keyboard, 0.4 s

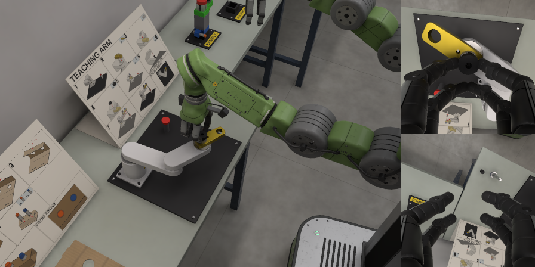R 174 842 1121, -1 100 -1, -5 -1 -100, 38, tips 18 -27 146, 18 27 147, -18 26 146, -18 -26 147. L -10 945 724, 1 100 0, -41 0 -91, 22, tips 18 19 146, 18 -19 146, -18 -6 142, -18 6 142. Base. Camera 1155, 0 80 61, 100 0 0

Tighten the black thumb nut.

L> d12 w8 e50 x15 thumb 0 2 1 index 0 -4 2 middle 0 -4 2 ring 0 4 1
